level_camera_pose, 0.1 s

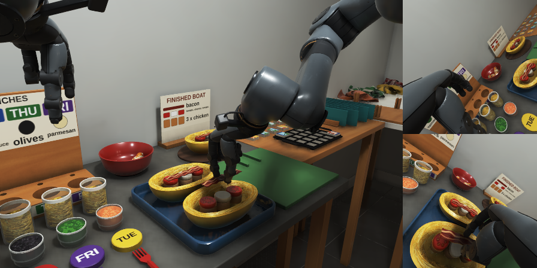R 48 280 586, -1 100 2, -46 -2 89, 6, tips 16 30 123, 25 61 125, 6 45 65, -13 42 58. L -215 93 446, -6 98 16, 29 17 -94, 75, tips 17 -1 124, 28 -93 125, 6 -92 125, -13 -40 66. Base. Camera 392, 0 31 95, 100 -1 0
R512570396499600502454498589006t500500500i500500500m500500500r500500500 L446523362494598516529517406075t500500500i500500500m500500500r500500500 B500500500

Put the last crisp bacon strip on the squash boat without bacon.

R512572397499600502455498589000t501506499i499494498r500499501
